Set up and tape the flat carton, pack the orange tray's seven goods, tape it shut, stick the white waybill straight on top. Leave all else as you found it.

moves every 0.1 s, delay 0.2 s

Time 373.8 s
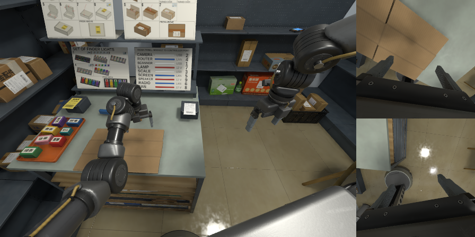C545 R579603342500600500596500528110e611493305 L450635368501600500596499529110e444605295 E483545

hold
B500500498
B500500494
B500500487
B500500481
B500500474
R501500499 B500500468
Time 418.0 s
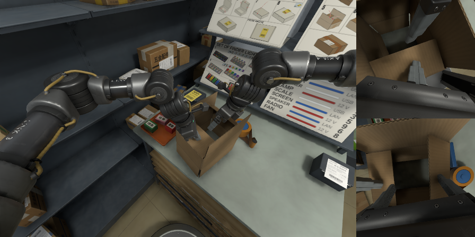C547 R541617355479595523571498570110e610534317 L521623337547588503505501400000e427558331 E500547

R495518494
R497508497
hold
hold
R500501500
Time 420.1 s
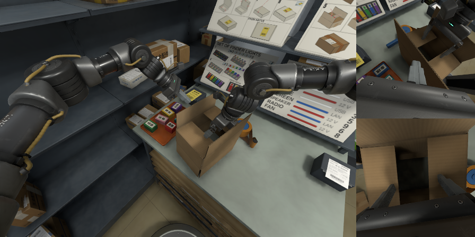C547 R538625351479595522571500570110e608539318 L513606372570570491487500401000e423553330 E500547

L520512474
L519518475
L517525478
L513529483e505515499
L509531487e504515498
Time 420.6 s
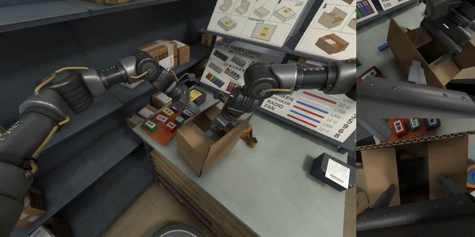C547 R538625351479595522571500570110e608539318 L523610361571570492488501401000e423561330 E500547

L505530493
R502490500 L502525496
R504469499 L500516498
R504449500
R506442498
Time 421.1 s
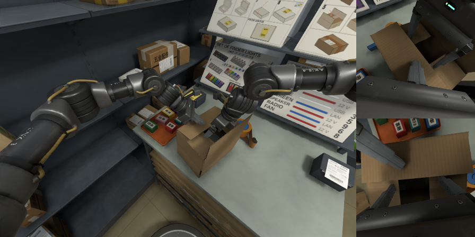C547 R539623351478595522571500570110e609536317 L527621356571570492488501401000e424567329 E500547

R509445494501501501489e511464482
R515454490503503503500
R525470482506506505464 L500503499
R535484474510509508500
R540496470513511510461
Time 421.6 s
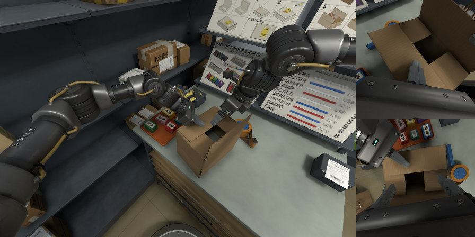C547 R544597348476594526573500568096e619522307 L527622356571570492488501401000e425567329 E500547

R540502471513511511500
R529515479510508509500
R513534492505505505500
R497539506e500524508
R487525518
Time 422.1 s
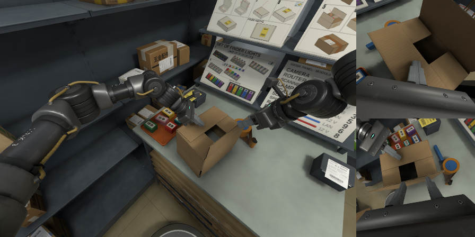C547 R560599336469582548583500555050e640535288 L526622356571570492488501401000e424567330 E500547

R482511523
R481508523
R482512522
R484518521
R487523518
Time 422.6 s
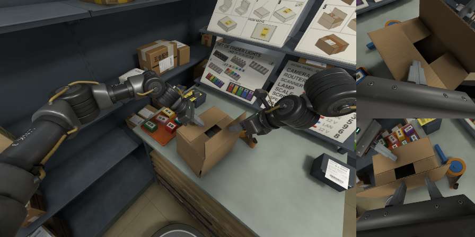C547 R554609344469582548584500555050e633539298 L527623356571570492488501401000e425567329 E500547

R489528515
R493530510500500499500
R497529505
R501524500e497512505 L501502497498498501520
R502514499 L501501492495496502500
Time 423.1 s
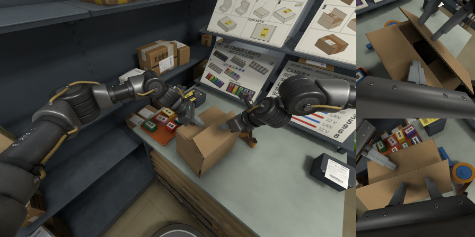C547 R548618351468581548584501555050e629546303 L527623356571570492488501401000e425568329 E500547

L502500487493494502540
R501503500 L503500484493493501500
L504500484493492501532
L504500484493493501500
L503502487496497501500
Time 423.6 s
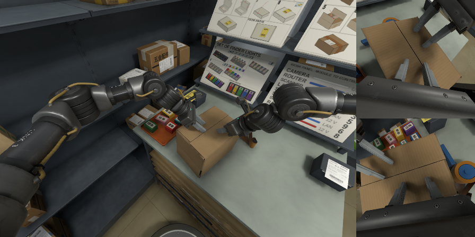C547 R548623351468581549584500555050e629549304 L528622351570570492495493400040e424569329 E500547

L501506491502504500500
L498509495507509500500
L496510497509511499500
L497509498507509499500
L498508498
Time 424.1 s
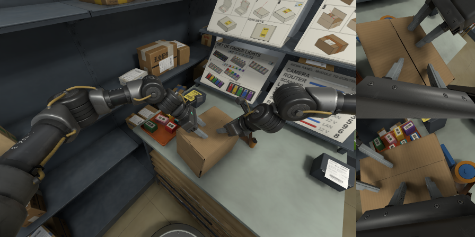C547 R548623351468582548584500555050e628549304 L528622346571571493494496400060e421571328 E500547

hold
hold
R501479503
R502458509 L499507500500500502500
R505456527500499500500
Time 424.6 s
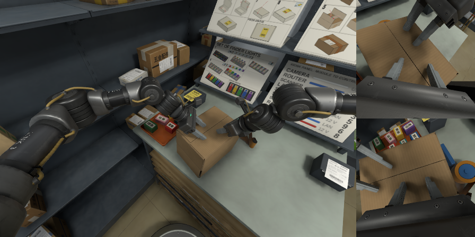C547 R548623351469582548584500555050e628547304 L528623346571569492488500401060e421571328 E500547

R509471544499498499500e495482502
R512487557498497499500e491491507
R514495561499497499500
R516504561499496499500
R518511559499496499500
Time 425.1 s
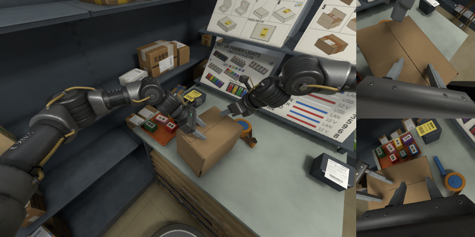C547 R552608369468583546582500557050e625539306 L528623346571570492488501401060e421571328 E500547

R519524555499496498500
R519534548499496498500e475516520
R520546537499496498500e478522517
R520554527499496498500e479528514
R519561516499496499500
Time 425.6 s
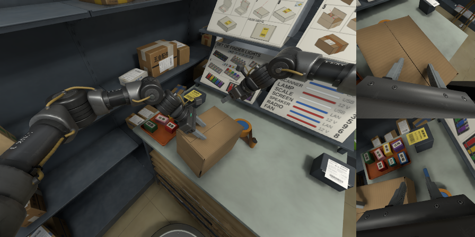C547 R560616394467585541578500563050e616544314 L528623346571570492488500401060e421571328 E500547

R516562508499497499500
R515563499499497499500
R512560494
R508540494500499499500
R503518497
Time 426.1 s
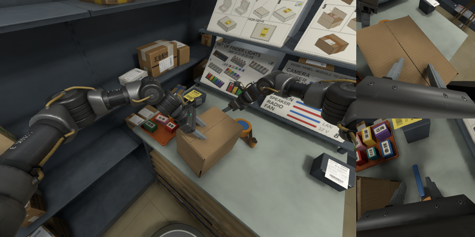C547 R570647401465586537573500568050e607564319 L528623346571570492488500401060e421571328 E500547

hold
hold
hold
hold
hold
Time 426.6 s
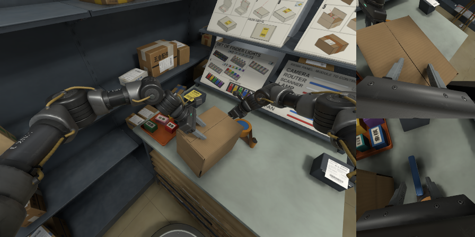C547 R571654400466586537573500568050e607567318 L528623346571570492488500401060e421571328 E500547

R499500501
hold
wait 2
R501513501
R503526502500499500500
R502531502
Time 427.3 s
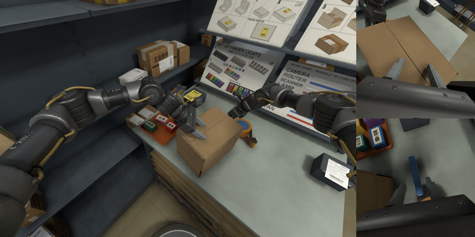C547 R571655400466586537573500568050e606568319 L528623346571570492488501401060e421571328 E500547

R502526502
R500523501
R501521500
R500514501
hold
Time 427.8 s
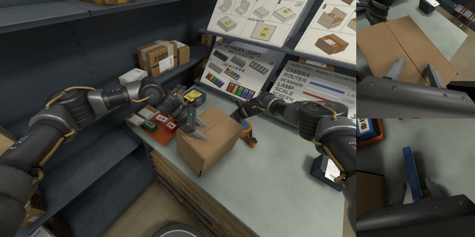C547 R572669400465586536572500569050e600578319 L528623346571570492488500401060e421571328 E500547

hold
R500500500500500500460
R500500500500500500460
R500500500500500500460
hold
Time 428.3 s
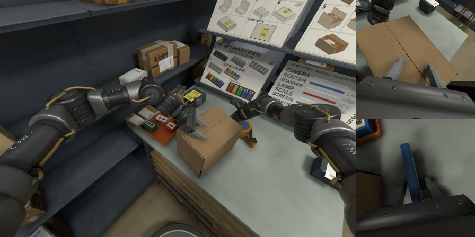C547 R572670400465586537572500569050e599579319 L528623346571570492488500401060e421571328 E500547

R500500501500500500465
hold
hold
hold
hold
hold
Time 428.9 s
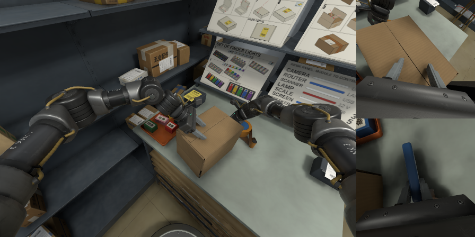C547 R572670400465586536572500569022e599579319 L528623346571570492488500401060e421571328 E500547

R501478501501501500500e515480498
R503457502503504502500e530468495
R510449504507510507500
R514457504512514514500
R518463506516517518500
R520463508517519520500
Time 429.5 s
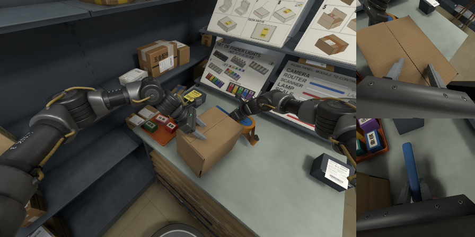C547 R574654401462579549580501560022e615571313 L528623346571570492488500401060e421571328 E500547

R519463507516518522500
R519463507516517523500
R519463506516516524500e522516470
R519464505515514525500e515516477
R520464505515513526500
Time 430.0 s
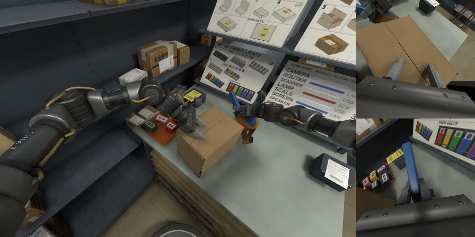C547 R584636405458545579591521536022e631578296 L527623346571570492488500401060e421571328 E500547

R520465504515511527500
R520464504516510528500
R520464503516509528500
R519464503516507528500
R520465503516505528500
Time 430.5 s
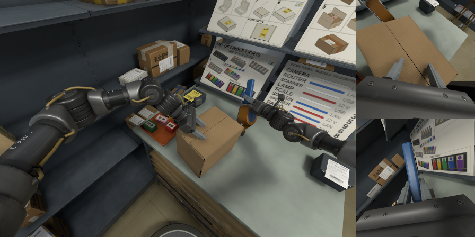C547 R593618407464502593579553530022e633589287 L527623346571570492488500401060e420571328 E500547

R516469502516503527500e482525503
R511476500514502523500
R498489499509501514500
R487501499504501506500
R487505499
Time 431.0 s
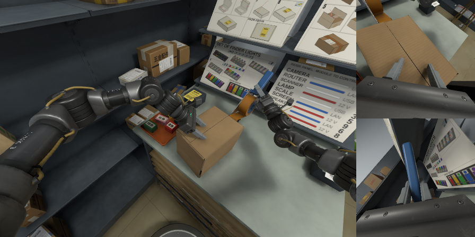C547 R600605407475467591555572542022e625601288 L527622346571570492488500401060e420571328 E500547

R493502500500500501500
hold
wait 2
R499500500
R498500499
R497500499
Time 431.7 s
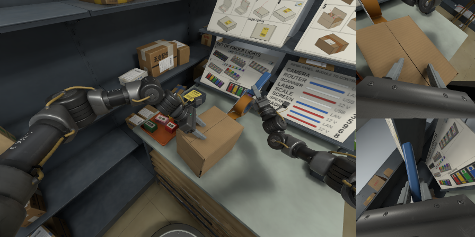C547 R596606407475466591554573542022e623603288 L527622346571570492488500401060e421571328 E500547

R497499499
R497499498
R497499498
R497500498
R497500499
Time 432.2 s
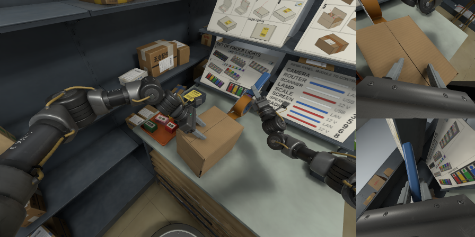C547 R595606406476466591554573542022e624603287 L528622346571570492488500401060e421571328 E500547

R497500499
R496499498
R500500501 L500500500500500500500
hold
hold
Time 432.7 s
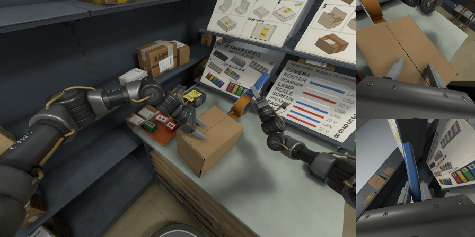C547 R594606405476465590555572543022e624603287 L527622346571570492488500401060e420571328 E500547

hold
hold
hold
R499499500499500501500 L500505500
R498499499 L500507500
L499509500
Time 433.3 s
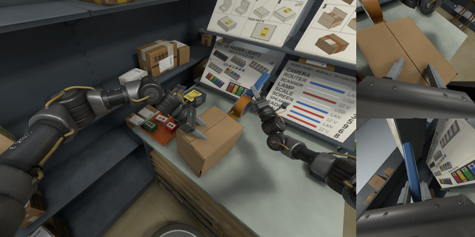C547 R595606405476466591554573542022e624603287 L528622346572569492488501401059e420571328 E500547

R498499498499499502500 L499509500
R497494499
R497489499
R498485500 L498508499
R498484500
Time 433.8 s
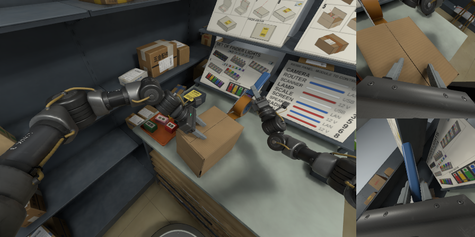C547 R594605405475466591554573542022e624602287 L528623346572569492488501401060e420572328 E500547

R499484500
R498484500
R497483499500500501500
R496483499501500499500
R495482498502499498500
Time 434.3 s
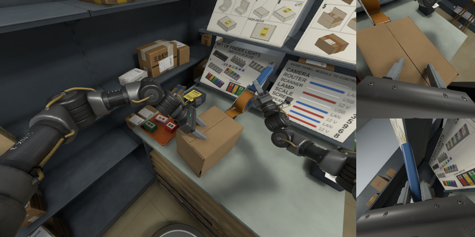C547 R594596405476465591555572542022e628598286 L528623346572569492488500401060e420572328 E500547

R495482498503499497500
R497481498504500496500
R497482497504500495500
R494484495504500495500e505490501
R490487494505500494500
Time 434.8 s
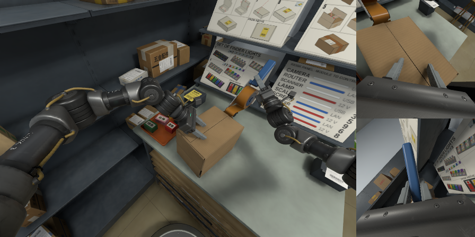C547 R592588403473462588559566546022e631595286 L528623346572569492488500401060e420572328 E500547

R488488493505500494500
R488489492505500494500
R489489491505500494500
R489489491506500493500
R488489491506500493500
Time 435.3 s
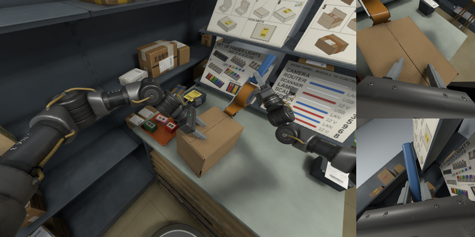C547 R587582399468458585566555551022e633592286 L528623346572569492488500401060e420572328 E500547

R487489492505499493500
R487489492505499494500
R488489492506500494500
R487490491506500493500
R488490491506500493500
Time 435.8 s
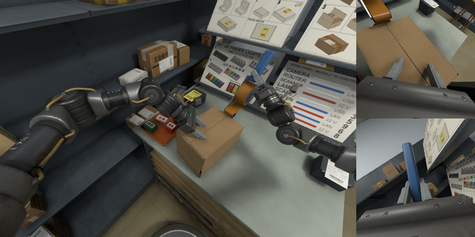C547 R581577394463454581571541556022e634591285 L528623346572569492488501401060e420572328 E500547

R488491491505500494500
R489494492505500494500
R489496492505500494500
R489498493504500494500
R489498493504500495500
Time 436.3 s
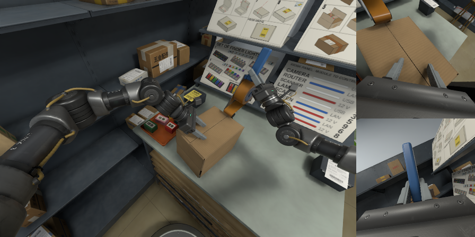C547 R575573390458452577576527559022e635590285 L528623346572569492488501401060e420572328 E500547

R489498493504500495500
R489499493505500495500
R490499493504499495500
R493499496503499496500
hold
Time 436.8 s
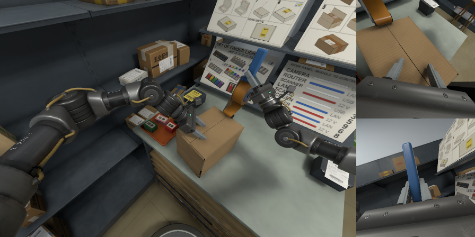C547 R570573386454450573578517561022e635590285 L528623346572569492488501401060e420572328 E500547

hold
R500500501
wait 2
R494499496501500499500e501497501
R488499491502500498500e501498501
R484499488502500497500e501499500
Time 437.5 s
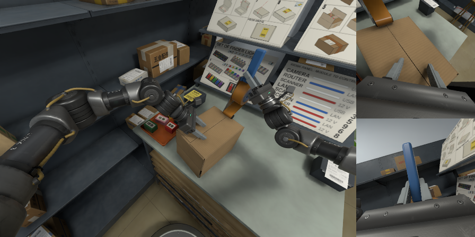C547 R569573385452450572578514561022e635589285 L528623346572569492488501401060e420572328 E500547

R483499488502500497500e500501500
R484499488503500497500
R484499488503500497500
R484500489503500497500
R483500489502500497500 L498507502500501502471
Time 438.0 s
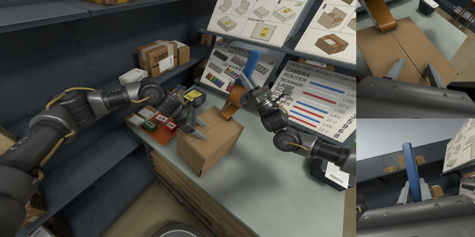C547 R562571379450450571578508561022e635589285 L528622346572569492488501401060e420572328 E500547

R484500489502500497500 L491500512500507501500
R484500488503500496500 L484493524499514501460
R485500489503499496500 L481493534499518499460
R486500490502499497500 L483497535499518497462
R489501491502500497500 L489507523499512498500
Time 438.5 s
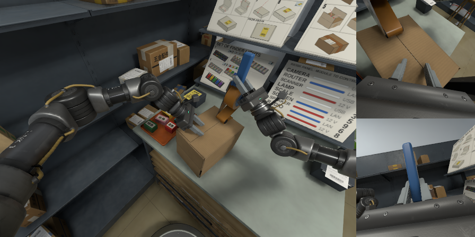C547 R554571373448450569579502561022e635590285 L524621352570569482476500403030e424565329 E500547

R489501491502500497500 L496510509
R489501491502500497500 L499510501
R489501491502500497500
R490501493502500497500
R490501494502500497500
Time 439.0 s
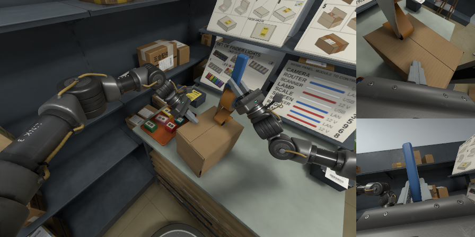C547 R548570368445450567579497562022e633591286 L520623360569566472462500407000e432562330 E500547

R490501494502499498500e498499503 L500507500
R490501493502499498500
R490501494502500497500
R489501494502500497500
R490501494502500498500
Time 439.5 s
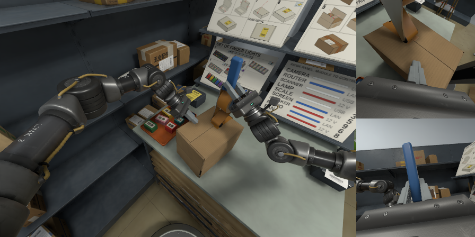C547 R543570364443450565578491562022e633592286 L520623360569566472462500407000e432562330 E500547

R490501493502500498500
R487501491502500497500
R484502488502500496500
R481503486503500496500
R480503486503500496500
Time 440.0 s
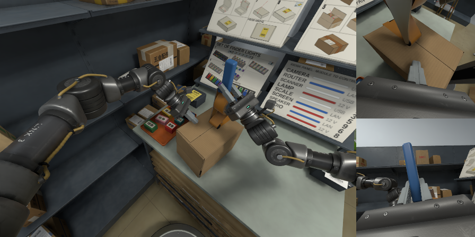C547 R537570360441450564578485561022e631593287 L520623360569566472462500407000e432562330 E500547

R480504486503499496500
R480504486502499496500
R480505486502500497500e492507505
R480505486502500497500e490508506
R480506486502500496500e490508505
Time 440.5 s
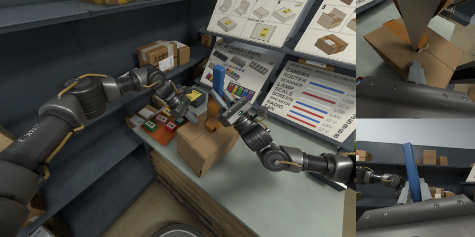C547 R527571352437451560576476560022e628596289 L520623360569566472462500407000e432563330 E500547

R480506486502500496500
R480506486502499497500
R480506486501499497500
R480506486501500497500
R480506486501500497500
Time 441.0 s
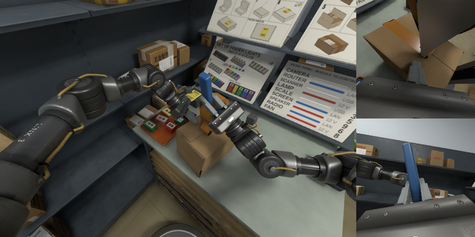C547 R517571345433452557574466558022e623600292 L520623360569566472462500407000e432562331 E500547

R480506486501500498500
R481505486501499498500
R480505486501500497500
R480505486501500497500e484511505
R480505486502500498500e483511505
